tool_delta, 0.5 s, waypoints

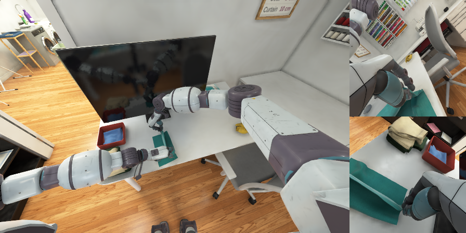R -110 723 528, 33 94 9, -91 34 -25, 0, tips 21 52 154, 30 63 155, 10 59 154. L -41 723 319, 36 88 33, -87 44 -23, 0, tips 21 -53 151, 35 -65 154, 6 -64 153. Base. Head -5 48. Camera 1073, 0 74 67, 100 0 0

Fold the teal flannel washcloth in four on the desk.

R503531510515500500500t504535483i498473487m497490494 L505530507519500496500t504473487i493520490m501508496 B500500500
